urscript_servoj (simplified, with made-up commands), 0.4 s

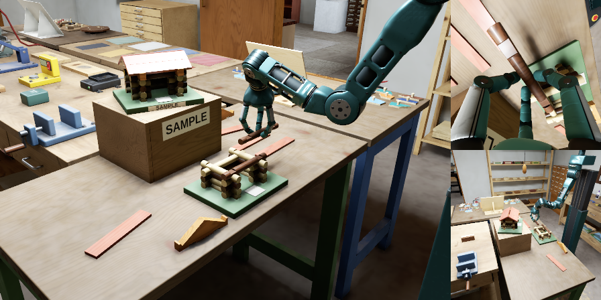R joints -13 20 93 -39 -97 -117, 512 25 131, 1 0 -100, -48 88 -1, 24, tips 0 -19 152, 20 12 153, -16 9 151. Torso joints 824. Base. Camera -220 984 648, 60 -67 -44, -74 -67 1
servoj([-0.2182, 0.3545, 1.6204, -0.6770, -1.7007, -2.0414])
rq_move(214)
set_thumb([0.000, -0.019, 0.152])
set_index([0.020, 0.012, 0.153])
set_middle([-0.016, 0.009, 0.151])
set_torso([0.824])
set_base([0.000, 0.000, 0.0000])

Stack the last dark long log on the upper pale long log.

servoj([-0.4581, 0.4921, 1.3761, -0.7073, -1.7633, -1.8027])
rq_move(239)
set_thumb([0.000, -0.017, 0.151])
set_index([0.012, 0.008, 0.150])
set_middle([-0.012, 0.007, 0.150])
